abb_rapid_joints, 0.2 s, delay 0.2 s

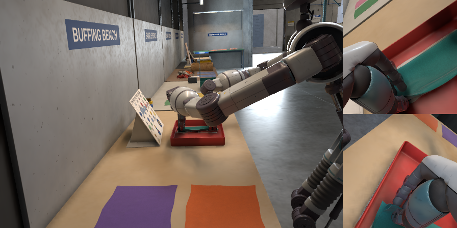R joints 76 59 -71 102 105 -67 -72, 583 -236 44, 0 -1 -100, -24 97 -1, 7, tips 21 44 153, 30 72 155, 6 72 154. L joints 83 10 -70 70 74 -58 -27, 769 -191 48, 0 1 -100, -23 97 1, 10, tips 21 -43 153, 30 -74 155, 6 -74 155. Torso joints 489. Base. Camera 208 1539 586, 33 -91 -24, -94 -33 -5
T_ROB_R: MoveAbsJ [75.6,59.2,-70.9,102.4,104.9,-67.2,-71.8], vmax, fine, tool0;
T_ROB_R: g_MoveTo 7.3;
T_ROB_R: Set_thumb [21.2,44.3,153.4];
T_ROB_R: Set_index [29.9,71.7,154.7];
T_ROB_R: Set_middle [5.6,72.1,154.4];
T_ROB_L: MoveAbsJ [82.5,10.4,-70.2,70.0,73.9,-58.4,-27.0], vmax, fine, tool0;
T_ROB_L: g_MoveTo 10.5;
T_ROB_L: Set_thumb [21.2,-42.8,153.3];
T_ROB_L: Set_index [29.9,-73.7,154.9];
T_ROB_L: Set_middle [5.8,-73.6,154.7];
Set_torso [489.3];
Set_base [0.0,0.0,0.0];

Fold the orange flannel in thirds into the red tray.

T_ROB_R: MoveAbsJ [76.7,58.7,-72.0,103.6,104.5,-66.5,-69.9], vmax, fine, tool0;
T_ROB_R: g_MoveTo 17.6;
T_ROB_R: Set_thumb [21.3,37.6,153.0];
T_ROB_R: Set_index [29.9,78.3,154.4];
T_ROB_R: Set_middle [5.7,78.1,154.1];
T_ROB_L: MoveAbsJ [82.7,12.3,-70.4,72.3,74.4,-58.6,-26.4], vmax, fine, tool0;
T_ROB_L: g_MoveTo 18.4;
T_ROB_L: Set_thumb [21.3,-37.7,153.1];
T_ROB_L: Set_index [29.9,-78.1,154.8];
T_ROB_L: Set_middle [5.8,-78.1,154.4];
Set_base [0.0,-0.1,0.0];
